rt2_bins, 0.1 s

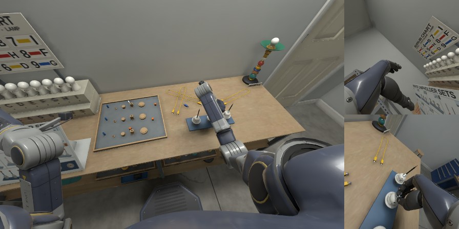R 506 -359 106, 0 0 -100, -6 -100 0, 0, tips 14 40 124, 24 55 125, 6 52 124, -10 42 57, -22 41 52. L 398 458 392, 34 71 -62, -45 -46 -77, 96, tips 15 12 123, 21 -106 124, 4 -106 125, -13 -107 122, -28 -104 102. Base. Head -11 54. Camera 106 -14 711, 58 -12 -81, -20 -98 0

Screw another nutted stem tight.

0 128 128 128 128 128 173 223 128 127 128 128 130 128 128 129 128 128 129 127 128 128 130 128 128 128 128 128 128 0 128 128 128 128 128 128 128 128 128 128 128 128 128 128 128 128 128 128 128 128
